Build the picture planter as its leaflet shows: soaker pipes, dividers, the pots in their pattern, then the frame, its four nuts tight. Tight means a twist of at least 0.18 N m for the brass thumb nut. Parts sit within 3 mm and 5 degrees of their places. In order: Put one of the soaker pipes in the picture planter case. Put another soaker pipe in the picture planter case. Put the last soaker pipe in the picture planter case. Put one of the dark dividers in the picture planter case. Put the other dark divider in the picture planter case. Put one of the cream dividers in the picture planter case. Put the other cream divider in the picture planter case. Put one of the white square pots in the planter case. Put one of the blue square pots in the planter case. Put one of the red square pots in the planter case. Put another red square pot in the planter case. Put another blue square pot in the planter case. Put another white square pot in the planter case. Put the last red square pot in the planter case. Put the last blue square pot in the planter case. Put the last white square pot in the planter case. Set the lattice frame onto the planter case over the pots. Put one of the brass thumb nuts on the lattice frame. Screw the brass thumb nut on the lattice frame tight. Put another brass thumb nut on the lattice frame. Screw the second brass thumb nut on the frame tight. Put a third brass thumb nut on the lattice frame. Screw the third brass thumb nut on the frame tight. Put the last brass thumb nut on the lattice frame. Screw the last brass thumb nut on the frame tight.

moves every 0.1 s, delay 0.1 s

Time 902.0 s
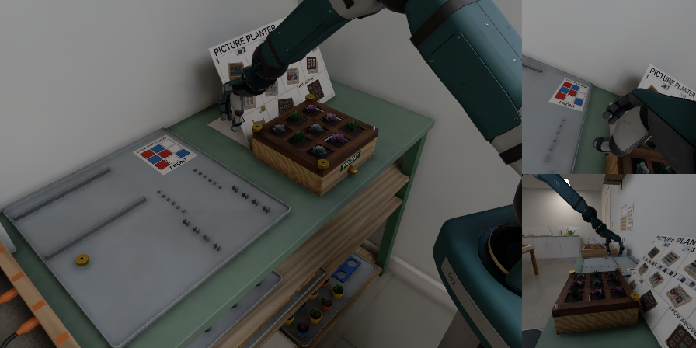C540 R479640467484598494455498589036t515521624i524572625m506572625e547535392

R455500455501486498500
R454500455501486498500
R454500455501486498500
R455500455502486498500
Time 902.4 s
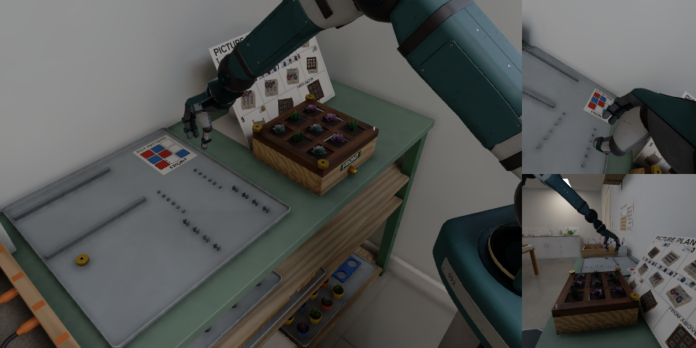C540 R460640449489599493438499578036t515521624i524572625m506572625e540536385

R455499454502486498500
R455500454502486498500
R455500454502486498500
R455500454502487498500
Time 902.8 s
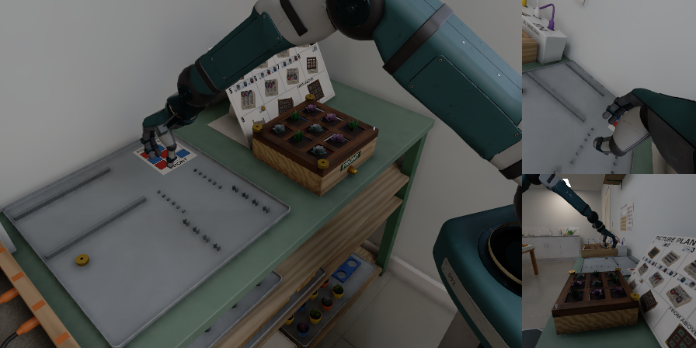C540 R442640431494600494423499564036t515521624i524572625m506572625e531539378

R455500454502487499500
R455500455502487499500
R455502455502487499500
R457506455502487499500
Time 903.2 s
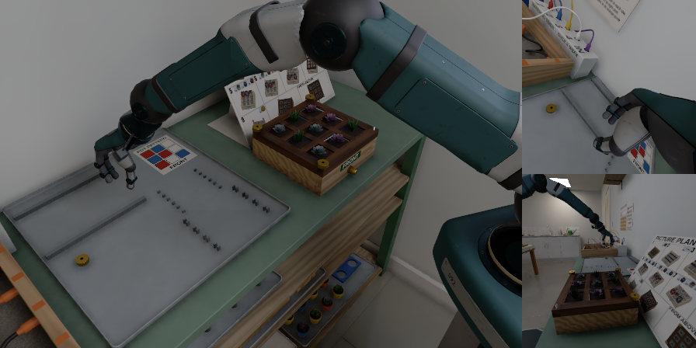C540 R424640412498600496412500548036t515521624i524572625m506572625e523546371

R459515457502488499500
R463526461502490499500
R474541473501493500500
R486551485501496500500
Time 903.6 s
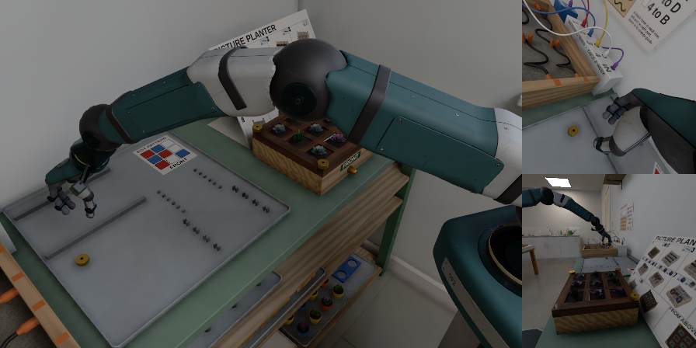C540 R407646395501600499405501532036t515521624i524572625m506572625e514561364

R495550495
R499541498500500501500
R500523499
hold
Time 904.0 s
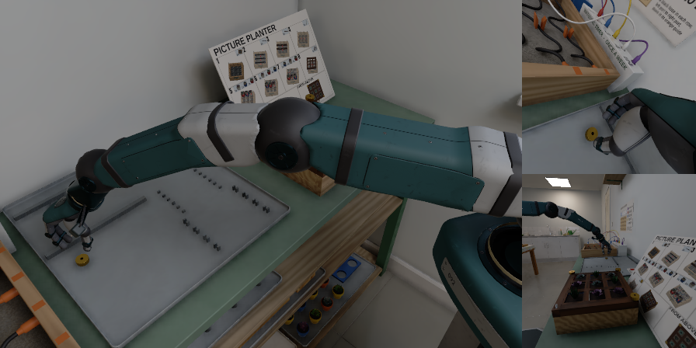C540 R404667391501600500404501529036t515521624i524572625m506572625e510580363

R500500500
hold
R500502501
R499511502
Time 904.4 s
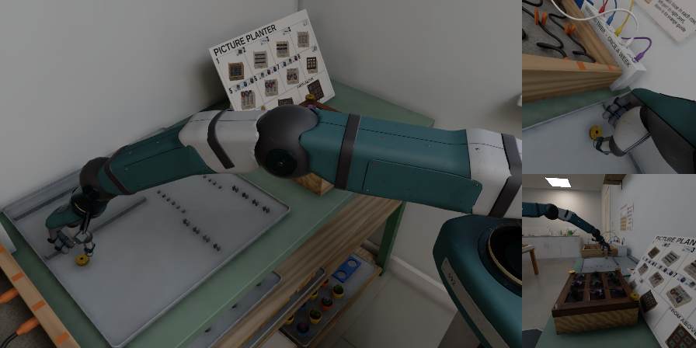C540 R404667391501600500404501529036t515521624i524572625m506572625e510580363

R499520503500500501500
R499522502
R500517501
R501510500
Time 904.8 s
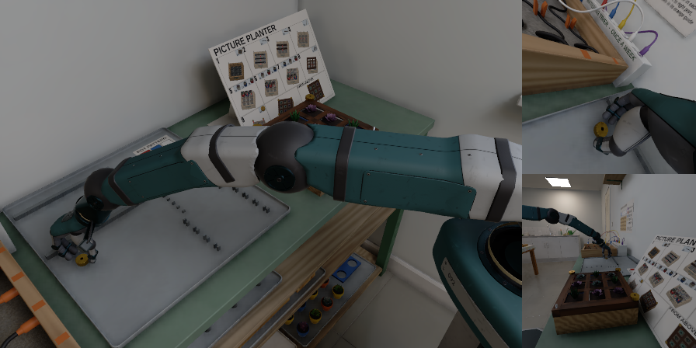C540 R403675392500600500404500529036t515521624i524572625m506572625e510586364

R500504500500500500500
hold
hold
Rt500505500i500495500m500496500
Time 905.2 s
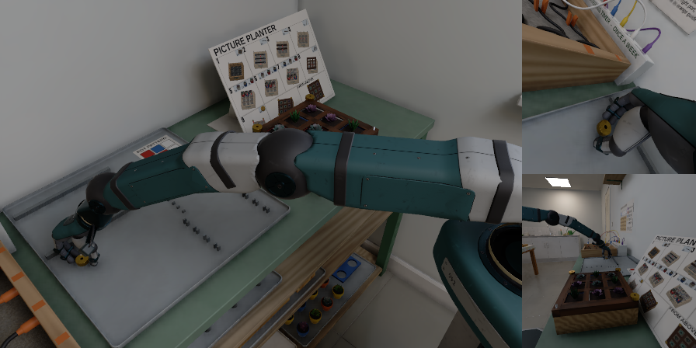C540 R403676392500600500404500529036t515521624i524572625m506572625e510589363

hold
Rt500505500m500496500
Rt500505500i500495500m500496500
Ri500495500m500496500
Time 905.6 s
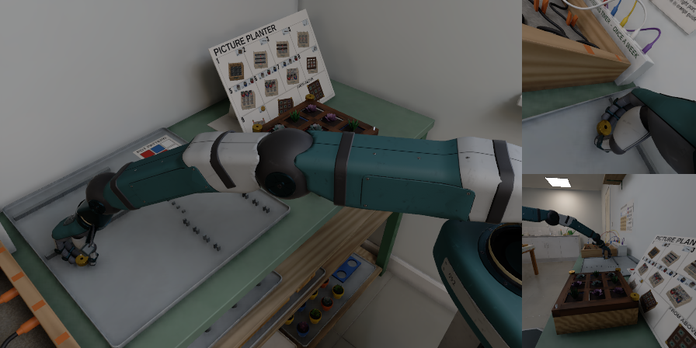C540 R403676392500600500404500529028t515525624i524568625m506568625e510589363

Rt500504500m500496500
Rt500505500i499500500m500495500
Rt501500500i500501500
Rt500503499i500498499m500500499
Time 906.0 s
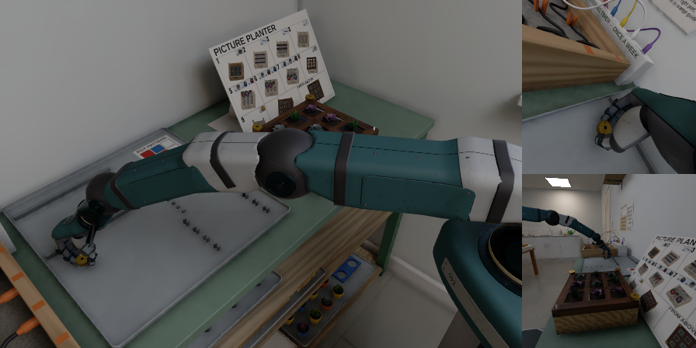C540 R403676392500600500404500529022t515527625i524565626m506564626e510589363

R500501500t501507498i500495499m500498499
Rt501512497i499493499m500496498
Rt501513497i499494499
Rm500495498
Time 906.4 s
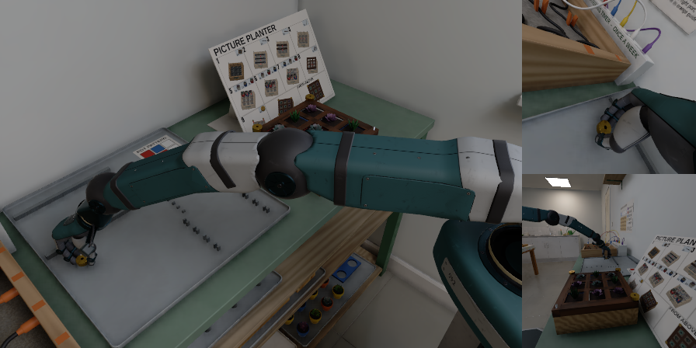C540 R403676392500600500404500529020t515528624i524564626m506563625e510589363

Ri499494498
hold
hold
R500485500
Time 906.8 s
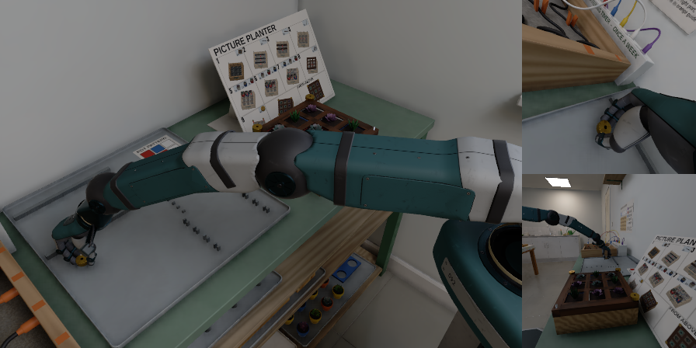C540 R403676392500600500404500529020t515529624i524564625m506563625e510589363

R500468500
R500451500
R502443501t501508498i499495499m500497499
R507440504500501500500t501509498
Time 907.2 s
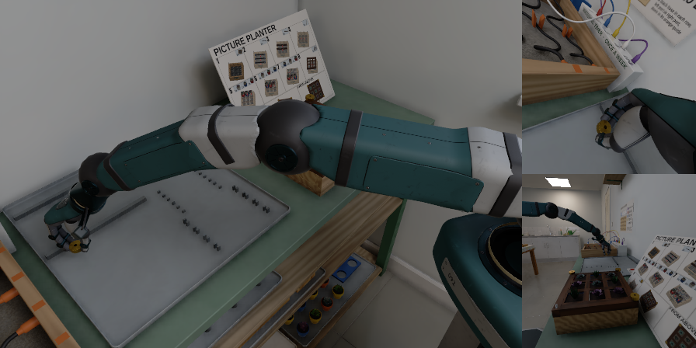C540 R403662392499600500404499529020t515529624i524564625m506563625e510578363

R516444509500502500500t501511497i499494498m500496498
R530455516500504500500t501512497i499493498m500495498
R542468523500505499500
R549482527499507499500
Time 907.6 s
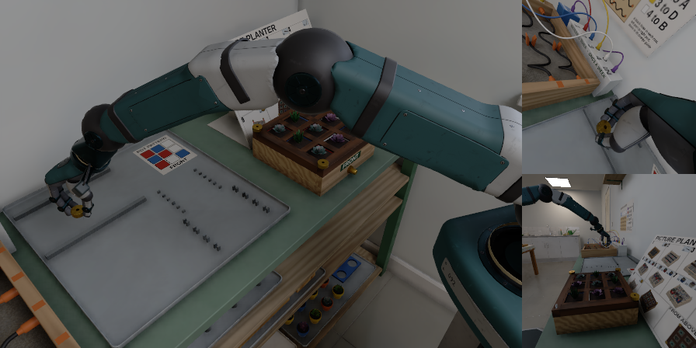C540 R412641397499600500406499533020t515529624i524564625m507563625e516555364

R553491530499508499500
R554497531500508499500
R555499531500508499500
R555500531500508499500
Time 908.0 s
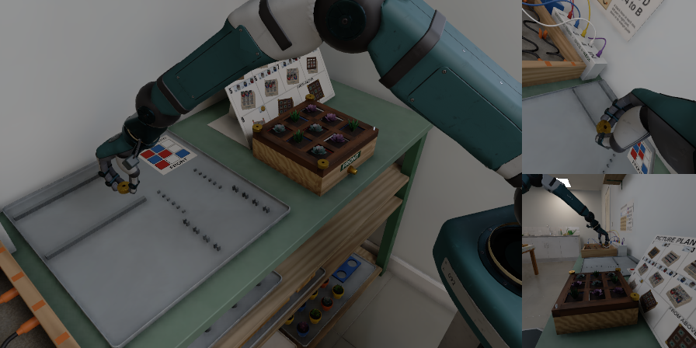C540 R434637408499600500410499543020t515529624i524564625m507563625e527537368

R555501531500509499500
R556501532500509499500
R556500532500510499500
R555500532500510499500
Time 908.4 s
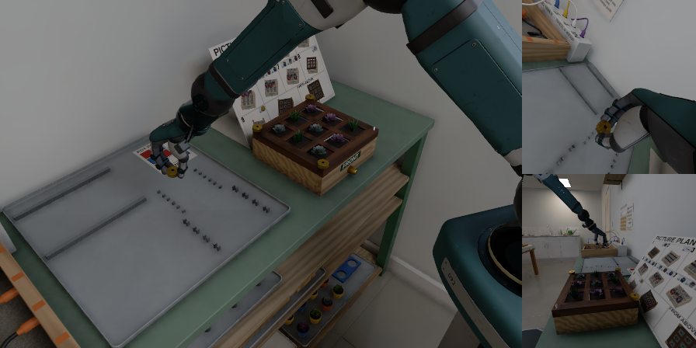C540 R459637422499600500417499556020t515529624i524564625m507563625e540526373

R555501531500511499500
R555501532500511499500
R556500532500511499500
R556500532500512499500
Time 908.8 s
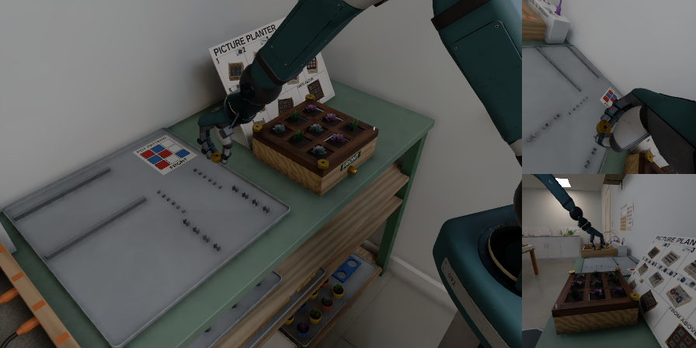C540 R479638433500600500425500567020t515529624i524564625m507563625e548522376

R556500532500512500500
R556500532500512500500
R556500531500512499500
R557500532500513499500
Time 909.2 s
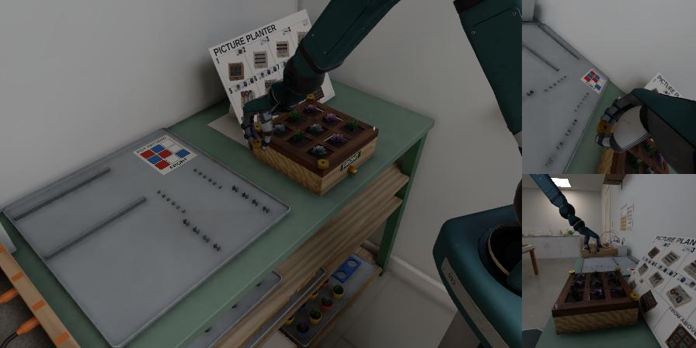C540 R501638445499600500438500579020t515529624i524564625m507563625e557519380

R557500532500513500500
R556500532500513500500
R556499532500513499500
R557500531500512499500
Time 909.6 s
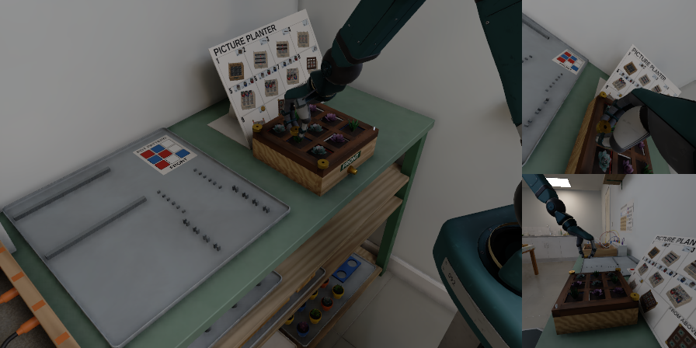C540 R524638458499600500454500589020t515529624i524564625m507563625e566517384

R558500531501513499500
R557500531501513500500
R557500531500513500500
R557500531500512499500
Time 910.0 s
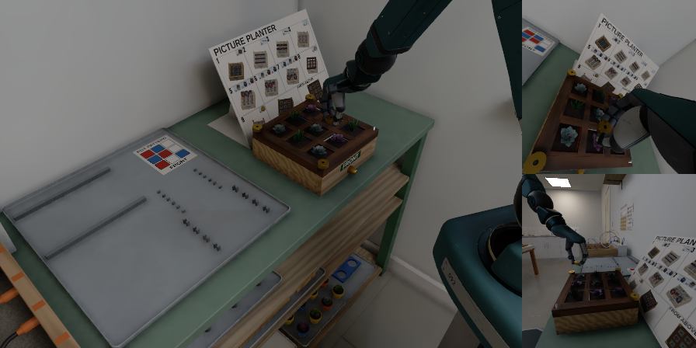C540 R549638472499600500473500596020t515529624i524564625m507563625e577518390

R557501531500512499500
R556505530500511500500
R553510528501511500500
R538521520501507500500
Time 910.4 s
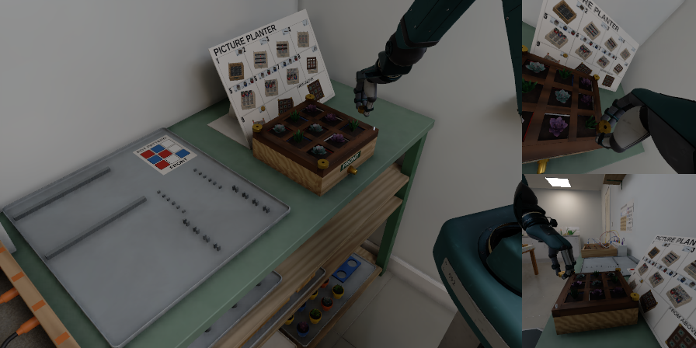C540 R568639483500600499488501599020t515529624i524564625m507563625e583521394

R520530510500503499500
R508527503500501499500
R503516501
R501506500t501508498i499495499m499498500
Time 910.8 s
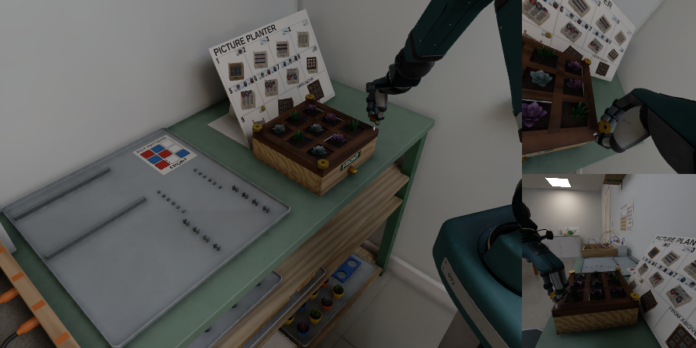C540 R576649487500600499493501600020t515529624i524564625m507563625e586528402

hold
R500500500
Rm500497499
R500501500
R501504500
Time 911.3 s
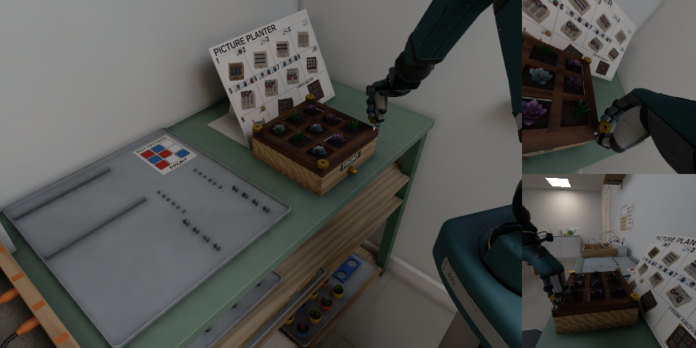C540 R576650487500600500492500600020t515529624i524564626m506564625e586529403

R501507500
R501508500
R500508500
R500506500
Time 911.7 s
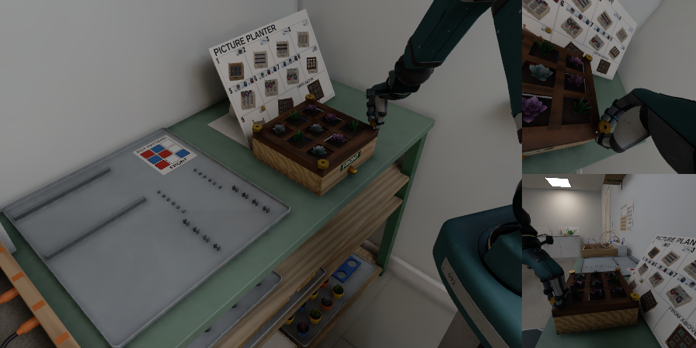C540 R577653487500600500493500600020t515529624i524564626m506564625e586531404

hold
hold
hold
Rt500504499i500497499m500498499
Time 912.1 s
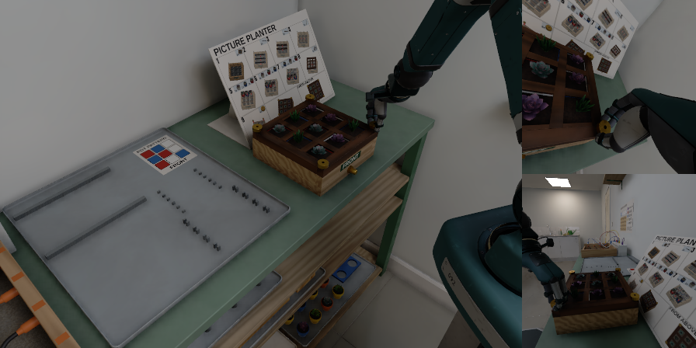C540 R577654487500600500493500600023t515527624i524565626m506564625e586532405

Rt500499500i500499500m500499500
Rt500498500i500502500m500502500
Rt500496500i500505500m500505500
Rt500496500
Rt500498500i500504500m500504500
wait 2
Ri500499500
hold
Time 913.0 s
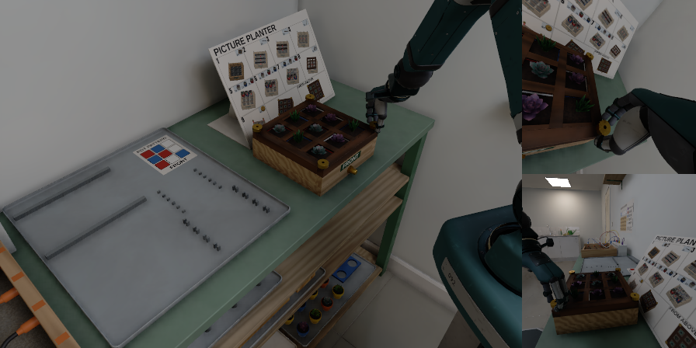C540 R577654487500600500493500600030t515524624i524569626m506569625e586532405

hold
R494501499501498499500
R488502498501495498500
R487502492
R492501488500498500500
R505500492500501500500
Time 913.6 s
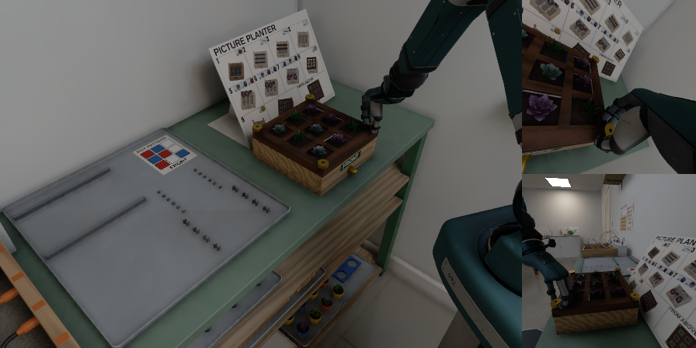C540 R573655486502600501488500599030t515524624i524569626m506570625e585532405

R516500499500503500500
R527501498499505500500m500493499
R531501496499506500500m500492498
R518501509499503500500i498495499
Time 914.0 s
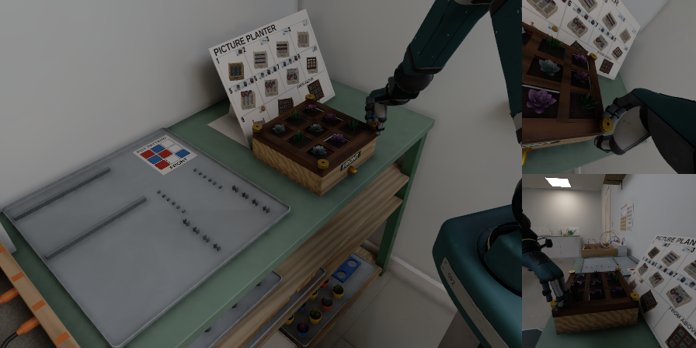C540 R578654484502600501491499600034t515524624i526574627m506572626e587530404

R499501523500500500500i498491498m500500499
R485501519500497500500i499496499m500502500
R479500504500496500500i500499500
R477499500500495500500i500501500
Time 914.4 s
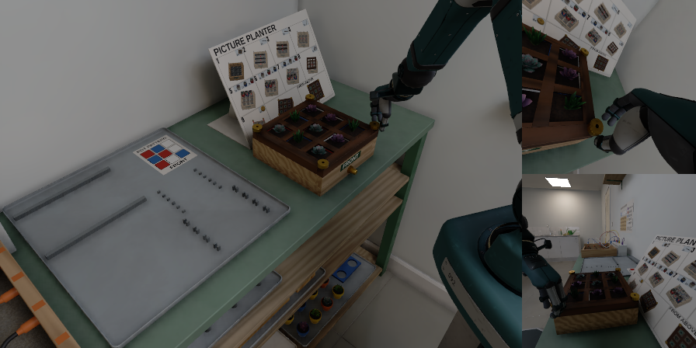C540 R578655490502600500492500600031t511523624i524568625m507569625e587533406

R477499502500496500500t506503500
R486500491t507506499i500501500
R499500477t505509499
R511499480501502500500t501503499
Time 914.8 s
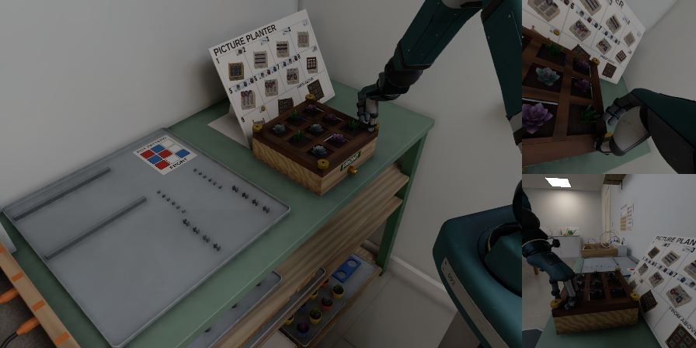C540 R571655489502600500487500599032t515522625i524569625m507569625e584533406

R519499494501503500500t499500500
R527502498499505500500m499494499
R531501497499506500500m499492499
R518500509i499494499m499494499
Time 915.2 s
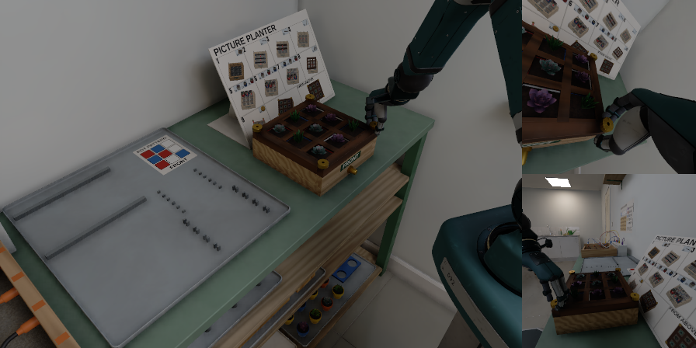C540 R577655484502600501491499600034t516525624i525574626m507573626e587530404

R499500523500500500500i498491499m500499500
R485501519500497500500m500501500
R479501505500496500500i500499500
R477499500500496500500i501501500
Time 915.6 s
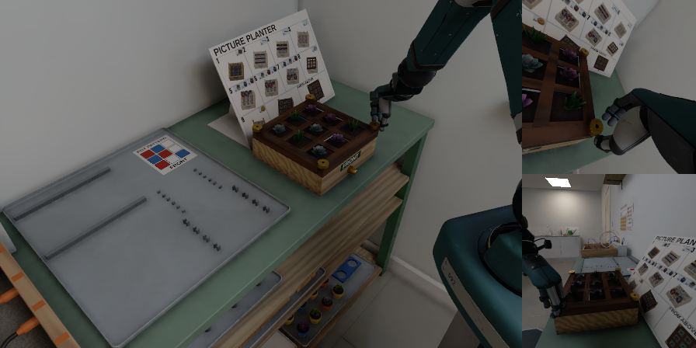C540 R579655490502600500492500600030t514524624i523568625m506568625e588533406

R477499502500496500500
R486500491t506506500i500501500
R499500477t504508500
R511499480501502500500t501503500
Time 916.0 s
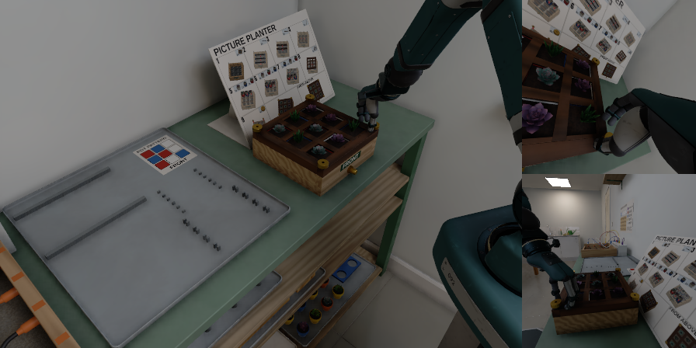C540 R571655489502600500487500599032t515522624i524569625m506569625e584533406

R519499495500503500500t499500500
R527502498499505500500
R531501497499506500500m499492498
R518500508m500494498
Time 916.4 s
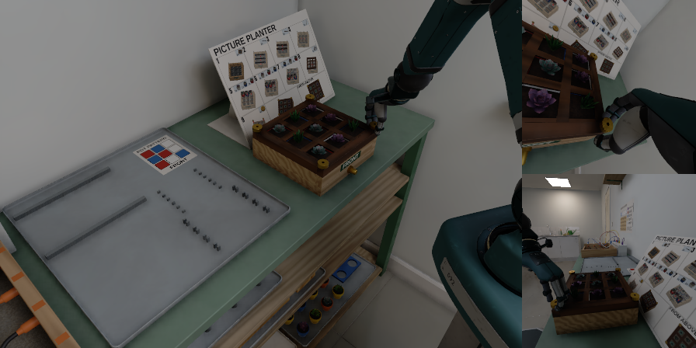C540 R579655484502600501492499600034t515525624i525576626m506571626e588530404

R499500523500500500500i499491499m500499500
R485501519500497500500
R479501505500496500500i500499500m500502501
R477499500501495500500i500501500
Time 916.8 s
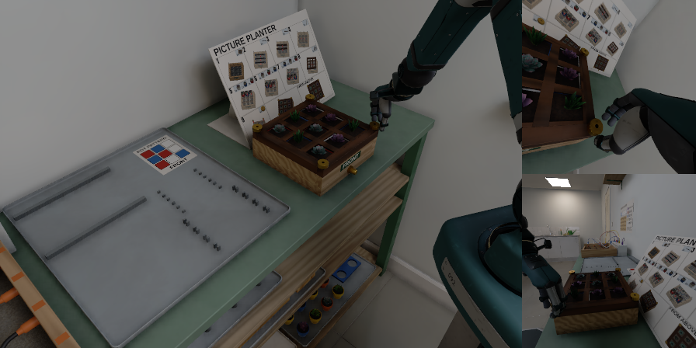C540 R579655490502600500492500600029t514524624i524568625m506568625e588533406

R477499502501496500500t506503500
R486500491t507506500
R499500477t505509499
R511499480500502500500t501503500
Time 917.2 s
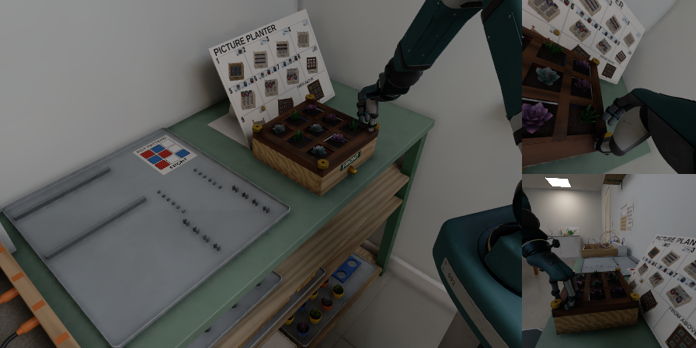C540 R572655487502600501487500599031t516523625i524569625m506569625e584531405

R519499495500504500500t499500500
R527502499499505500500m499494498
R531501497499506500500m499492498
R518500508
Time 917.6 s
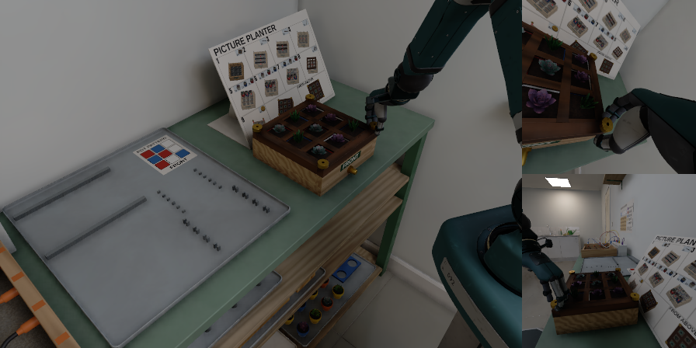C540 R578655485502600501491499600033t516525625i525574626m507572626e587531404

R499500523500500500500i498491499m500499500
R484501519500497499500i499496500m500501500
R479500505500496500500i500499500
R477499500500496500500i500501500
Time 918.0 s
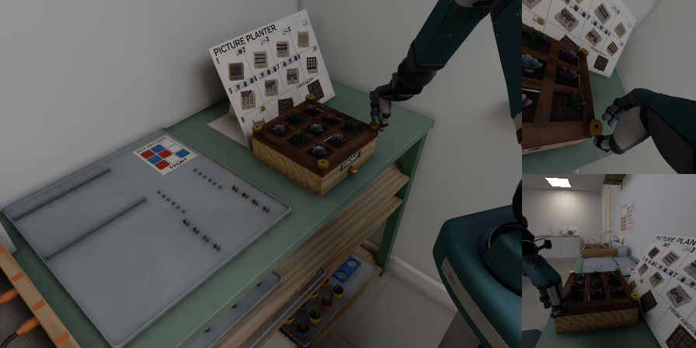C540 R578655490502600500491500600031t512523625i523568625m506569625e587533406

R477500502500496500500
R486500491t506507499i500501500
R499499477t504509499
R511499480501502500500t501503499
